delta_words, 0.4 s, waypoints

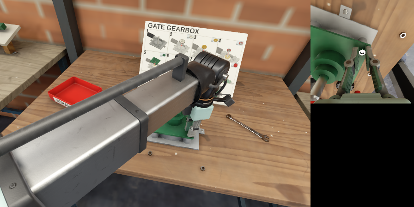R 144 443 363, 0 100 0, 22 0 -98, 12. Base. Camera 512, 4 68 74, 100 -6 0

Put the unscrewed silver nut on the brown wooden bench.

R up 1 ccw 62 close 12 B500500500
